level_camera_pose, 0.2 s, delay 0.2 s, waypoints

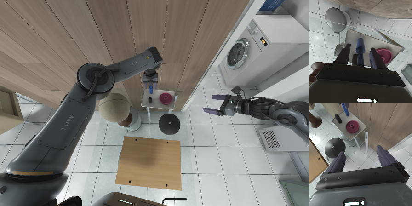R 315 525 250, -54 71 45, 64 0 77, 94. L -26 629 435, 0 100 0, 100 0 2, 58. Base. Head 12 64. Camera 714, 0 90 43, 100 0 0
R579631313446571545564500577094 L493657359500600500600500502058 B500500500 E500500

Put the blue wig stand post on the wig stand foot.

L493660359501600500600499502022 E502500
